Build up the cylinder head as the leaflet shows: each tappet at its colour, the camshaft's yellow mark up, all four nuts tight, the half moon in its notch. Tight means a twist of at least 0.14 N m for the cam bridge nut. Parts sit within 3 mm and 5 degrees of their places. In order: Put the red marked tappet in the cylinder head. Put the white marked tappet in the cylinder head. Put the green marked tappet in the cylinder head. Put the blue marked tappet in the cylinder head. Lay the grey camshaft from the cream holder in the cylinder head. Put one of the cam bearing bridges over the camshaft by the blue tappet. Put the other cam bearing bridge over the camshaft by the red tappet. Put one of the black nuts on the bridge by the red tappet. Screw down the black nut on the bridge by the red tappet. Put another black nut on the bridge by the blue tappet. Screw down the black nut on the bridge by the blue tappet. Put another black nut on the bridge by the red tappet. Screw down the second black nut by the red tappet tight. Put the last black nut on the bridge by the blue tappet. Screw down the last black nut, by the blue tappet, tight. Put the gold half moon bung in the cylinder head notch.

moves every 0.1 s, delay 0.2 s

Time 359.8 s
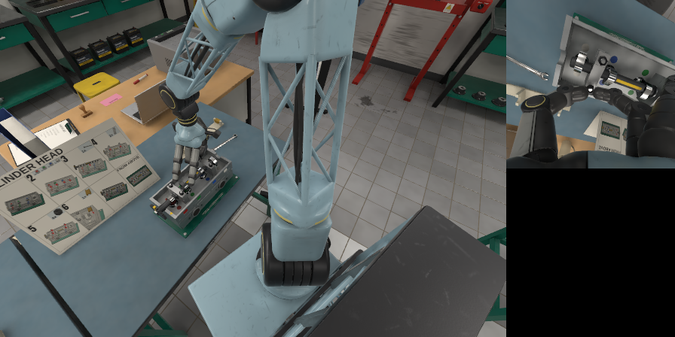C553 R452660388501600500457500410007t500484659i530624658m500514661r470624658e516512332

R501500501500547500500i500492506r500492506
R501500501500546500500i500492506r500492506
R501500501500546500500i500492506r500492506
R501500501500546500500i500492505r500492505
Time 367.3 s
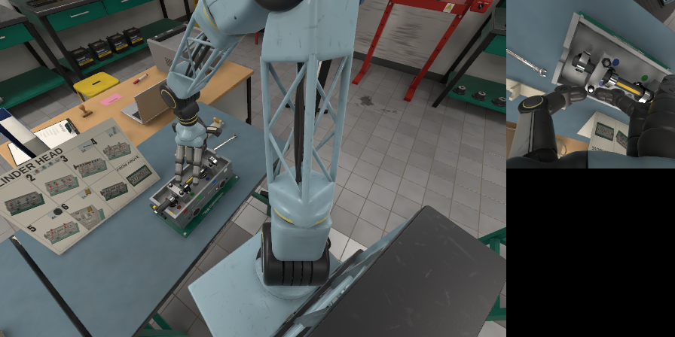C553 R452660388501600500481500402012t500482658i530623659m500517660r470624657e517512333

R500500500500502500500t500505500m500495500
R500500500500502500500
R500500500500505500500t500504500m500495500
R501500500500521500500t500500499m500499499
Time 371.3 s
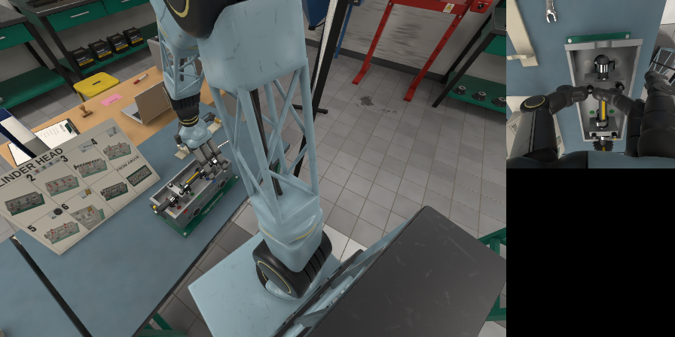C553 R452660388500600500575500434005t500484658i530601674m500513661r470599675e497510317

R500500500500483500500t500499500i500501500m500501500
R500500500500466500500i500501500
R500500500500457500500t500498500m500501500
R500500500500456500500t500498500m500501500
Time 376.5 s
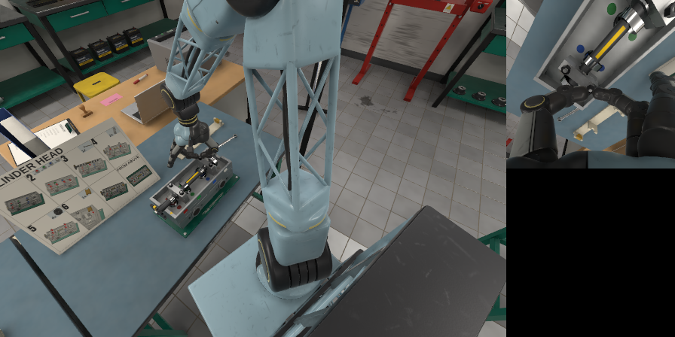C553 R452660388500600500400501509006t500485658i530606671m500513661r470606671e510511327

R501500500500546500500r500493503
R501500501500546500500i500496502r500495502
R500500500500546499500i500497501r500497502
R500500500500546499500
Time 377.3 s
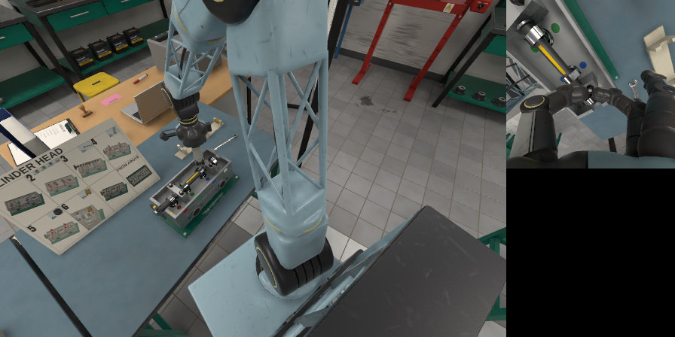C553 R452660388501600499486501599006t500484658i530595676m500513661r470595676e504510323

R500500500501546500500
R500500500500546499500
R500500500500545499500
R500500500500545500500
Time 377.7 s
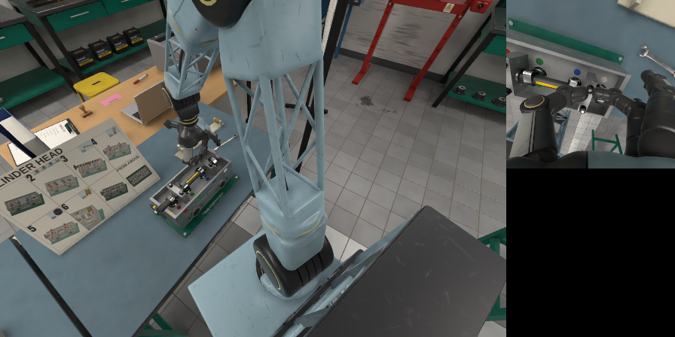C553 R452660388501600500551500586006t500484658i530595676m500513661r470595676e502510321

R500500500500546500500
R499500500500546500500
R499500500500546499500
R499500501500545499500
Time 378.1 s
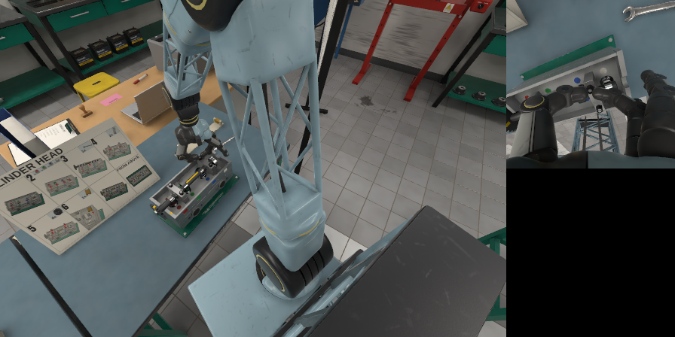C553 R452660388501600499593500536006t500484658i530595676m500513661r470595676e499510319

R499500501500545500500
R500500501501546500500
R500500501500546500500e497500498
R499501501500544499500
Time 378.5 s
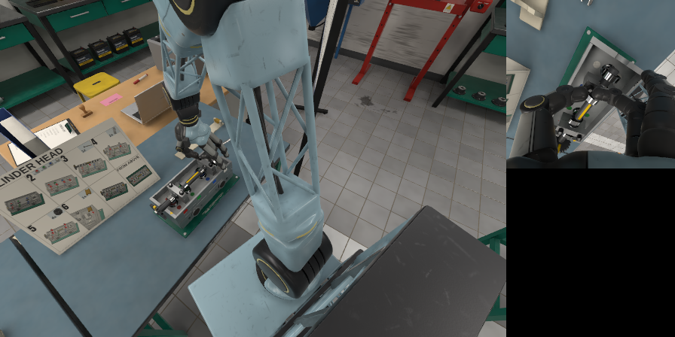C553 R452660388500600500596500471006t500484658i530595676m500513661r470595676e497510317

R500500501500529500500
R500500501500511500500
hold
hold
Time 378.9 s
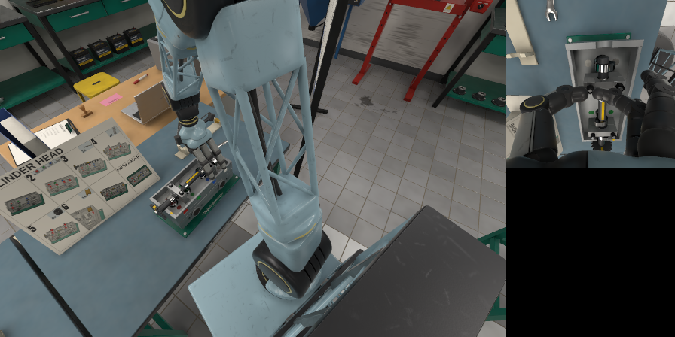C553 R452660388501600500575499434006t500484658i530595676m500513661r470595676e496510317

R500500500500500500500
hold
hold
hold
R500500501500500500500t500504498m500493496
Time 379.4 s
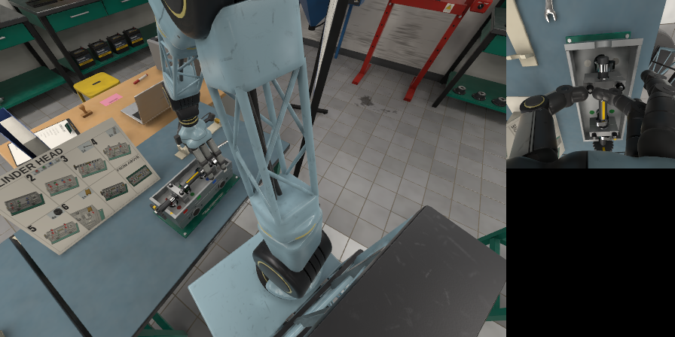C553 R452660388501600500575499434006t500484658i530595676m500513661r470595676e496510317

R500500501500498500500t500501499m500498499
R500500501500483500500t500499500m500501500
R500500501500466500500
R500500501500457500500t500498500m500501500
R500500500500455500500t500498500m500501500
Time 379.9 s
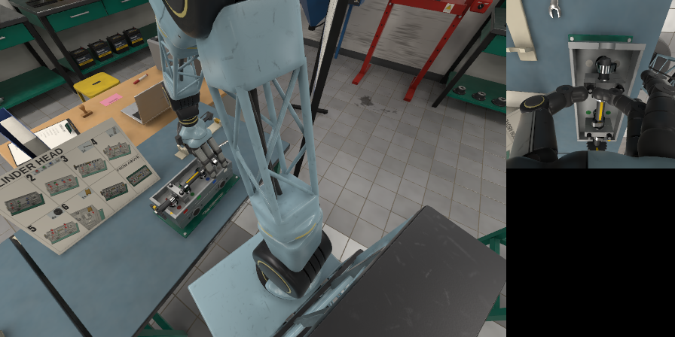C553 R452660388501600500588499453007t500484657i530595676m500514661r470595676e497510317

R500500500500455501500t500497500m500503500
R500500500500456501500t500499500
R500500500500456500500i500513493r500513493
R500500500500456500500i500517491r500517491
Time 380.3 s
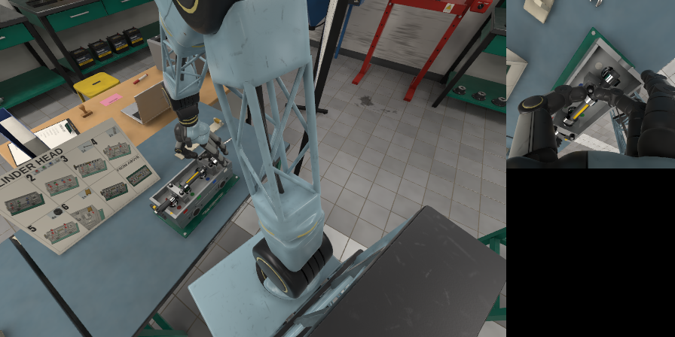C553 R452661388501600500600499508011t500481658i530595676m500516661r470595676e498510319

R500500500500456500500i500517490m500500499r500518489
R501500500500456501500i500515490r500514490
R500500500500456501500i500513490r500510492
R500500500500456500500r500509492
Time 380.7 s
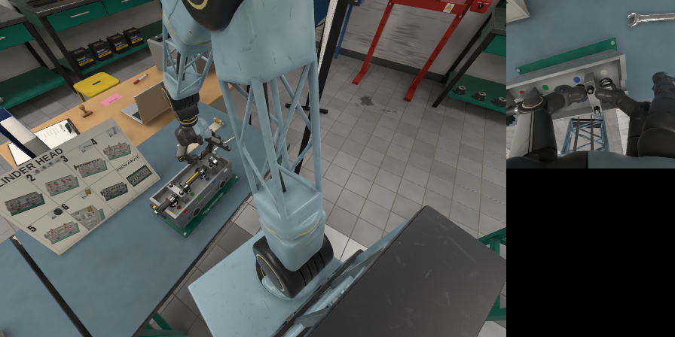C553 R452661388501600500569499572012t500481657i530615665m500517660r470615665e501510320

R500500500500456500500i500505496
R500500500500455500500r500504497
R500500500500456500500i500501499
R500500500500456500500e508500506
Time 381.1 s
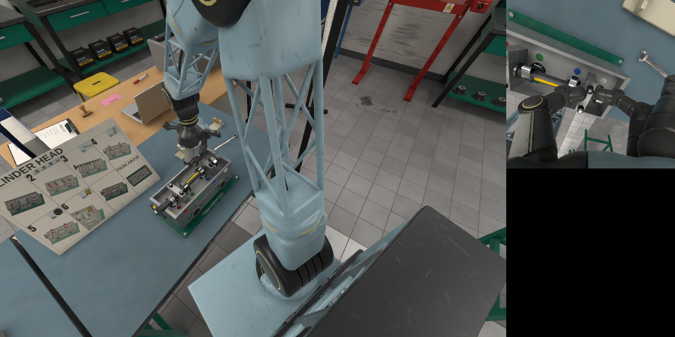C553 R452661388501600500511500599012t500481657i530625657m500517660r470624657e503510322

R501500500500456500500
R501500500499456500500i500503497
R500500500499456500500
R500500500500456500500
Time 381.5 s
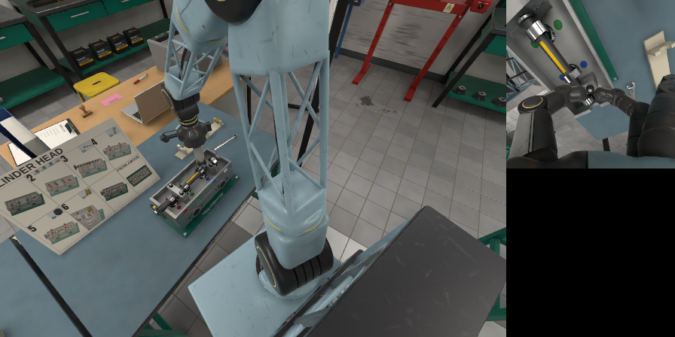C553 R452661388501600500449501586012t500481657i530622660m500517660r470625657e505510324

R501500500500455501500
R500499500500454500500
R500500500500454500500
R500500500500454500500
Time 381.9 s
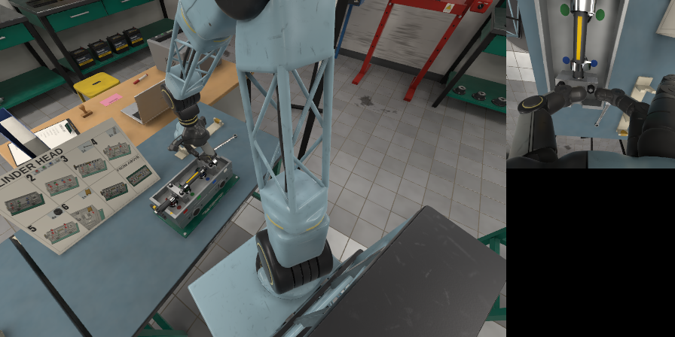C553 R452661388501600500407501537012t500481657i530622659m500517660r470625657e508511326

R501500500499454500500
R500500500499454500500
R500500500500454500500
R500500500500455500500e510502508
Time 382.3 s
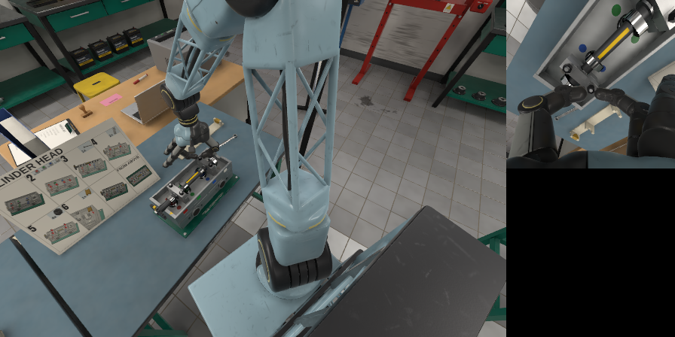C553 R452661388501600500402501479012t500481657i530622659m500517660r470625657e510511328

R500500500500455500500
R501501501500454500500
R500500500500454500500
R500500499499457500500
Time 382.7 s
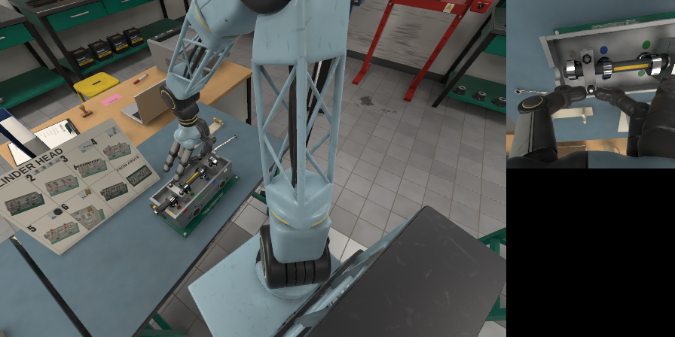C553 R452661388501600500443501418012t500481657i530622659m500517660r470625657e515512331

R500500500499473500500
R500500500500490501500
hold
hold
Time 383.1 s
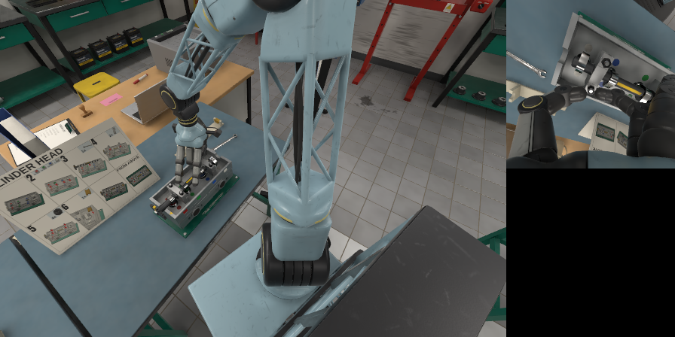C553 R452661388501600500481500402012t500481657i530622659m500517660r470625657e517512333

Rt500501500i500503498m500498500
R500500500500502500500t500505500m500495500
hold
R500500500500505500500m500495500
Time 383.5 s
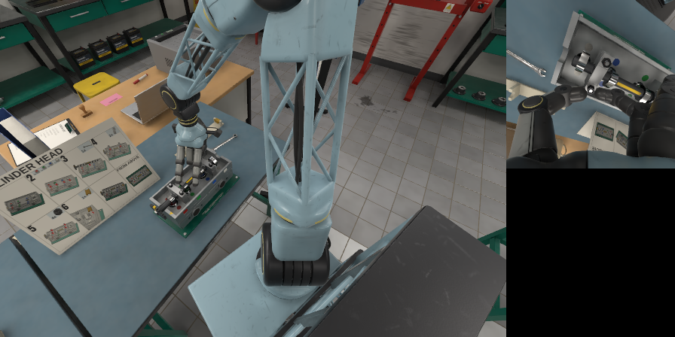C553 R452661388500600500480500402011t500482657i530623658m500516660r470625657e517512333

R500500500500521500500t500499500m500499499
R500500500500538499500t500501499i500498502m500495497r500499501
R500500500500546499500t500503497i500493506m500491495r500495504
R500500501500546500500t500505497i500493506m500490495r500491507
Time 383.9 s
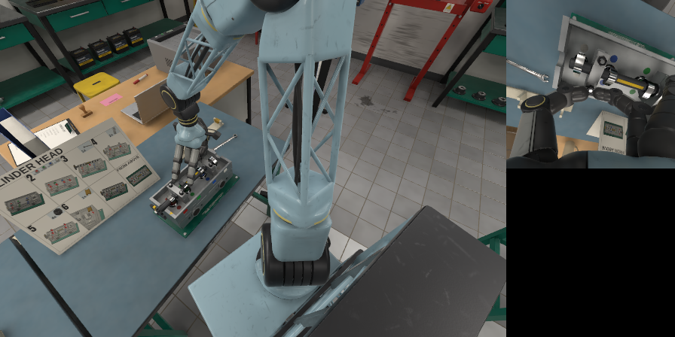C553 R452660388501600500453500412007t500484658i530624657m500514660r470624657e515512332

R500500501500546500500i500492506
R501500500500546500500t500505497i500492506r500492506
R501500500500546500500i500492506m500490494r500492505
R501500500500546500500i500492505r500492505
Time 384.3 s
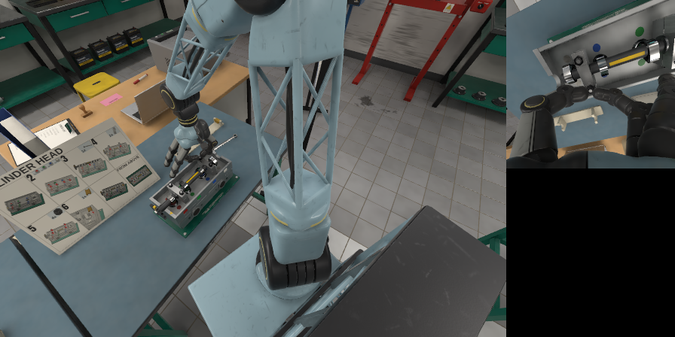C553 R452661388501600499412500453006t500484658i530616664m500513660r470616664e512511330

R500500500500545500500i500492505r500492505
R500500500500545499500i500492505r500492505
R500500500500546499500i500492505r500492505
R500500500500546500500i500493504r500491504
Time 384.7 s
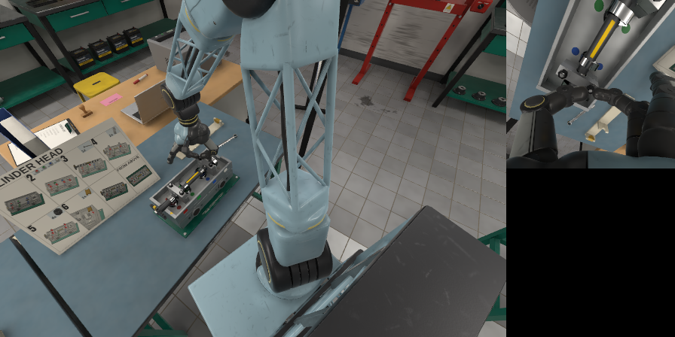C553 R452661388501600499403501526006t500484658i530605671m500513660r470605671e508511327

R501500500501546500500
R500500500501545500500m500490495r500495502
R500500500500545500500
R500500500500546500500
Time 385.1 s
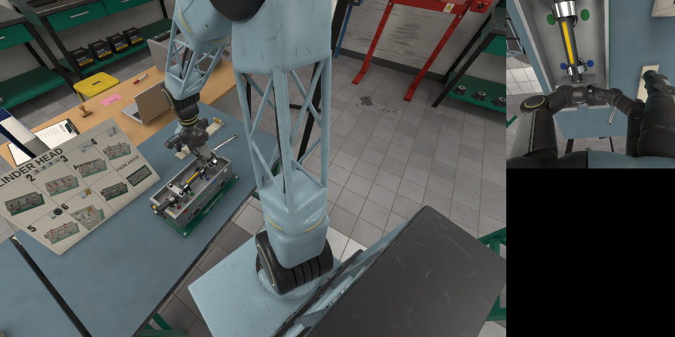C553 R452661388501600500434501575006t500484658i530599675m500513660r470596675e506510325

R500500500500546500500i500498500
R500500500500546500500
R500500500500546500500t500506497i500498501
R500500500500545499500
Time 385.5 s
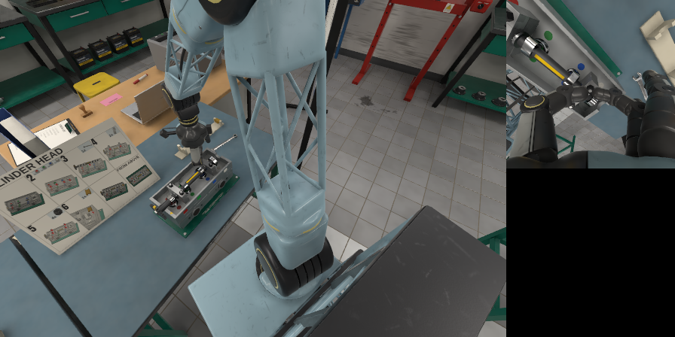C553 R452661388500600500503500600006t500484658i530596675m500513660r470595676e503510322

R500500500500545499500
R500500500500546500500
R500500500500546500500
R499500500500546500500
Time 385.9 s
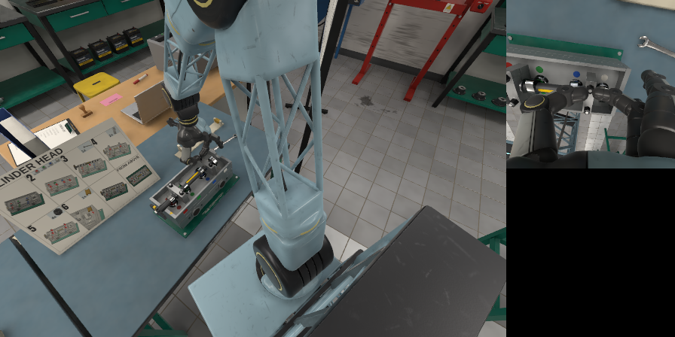C553 R452661388501600499557500582006t500484658i530596676m500513660r470595676e501510321

R499500500500546499500
R499500500500545499500
R499500500500545500500
R500500501500546500500e497500498
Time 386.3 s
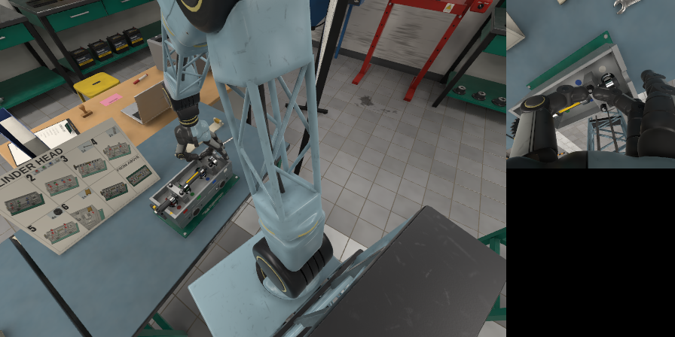C553 R452661388501600499596499528006t500485658i530596676m500513661r470595676e499510319

R500500501500546500500
R500500501500546499500
R500500501500544499500
R500500501500529500500
